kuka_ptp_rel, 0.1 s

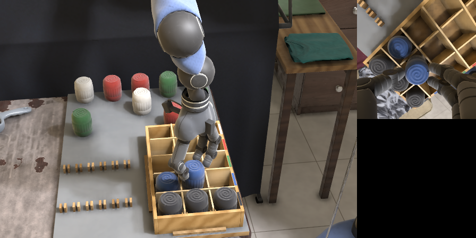R joints 65 67 -94 114 -69 -20 -43, 558 -438 133, 0 -1 -100, -100 5 0, 46, tips 0 -35 176, 15 33 178, -15 33 178. Torso joints 905. Camera 1306 68 972, -64 -47 -61, -59 81 -1

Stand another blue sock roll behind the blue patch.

PTP_REL {A1 -0.42, A2 -0.26, A3 -0.17, A4 -0.42, A5 0.56, A6 -0.27, A7 -0.30}
GRIP(31.1)
